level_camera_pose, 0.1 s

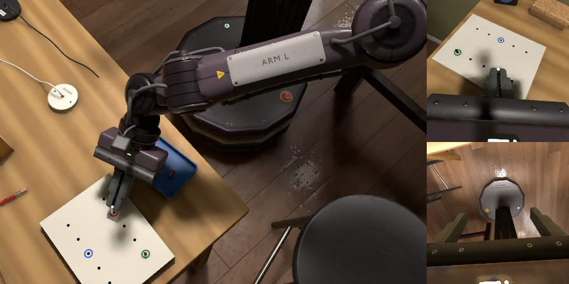R -64 481 658, 0 100 0, -57 0 82, 110. L -131 743 191, -31 67 -67, -90 0 43, 4. Camera 791, 5 92 38, 100 -6 0
R484620415500600500443500582110 L467686298469567433410500543004

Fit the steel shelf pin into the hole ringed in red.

L467686298470569435410500543000
